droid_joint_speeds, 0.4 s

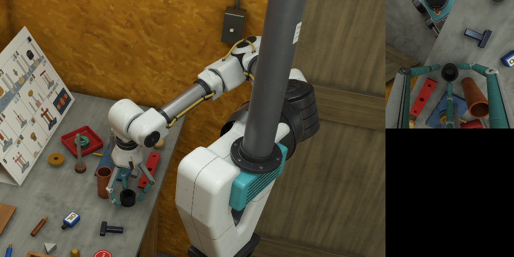R joints 66 47 -101 124 60 -77 54, 420 -139 845, 0 0 -100, 88 47 0, 57, tips 0 -35 199, 30 18 199, -31 18 200. Torso joints 467. Base. Camera -365 636 2078, 45 -60 -66, -76 -65 8

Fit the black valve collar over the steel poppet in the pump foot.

[0.00, -0.01, 0.00, 0.00, -0.01, 0.00, 0.00, 0.68, 0.000, 0.007, 0.000, -0.006, -0.002, 0.000, 0.006, -0.004, 0.000, 0.000, 0.000, 0.000, 0.000]
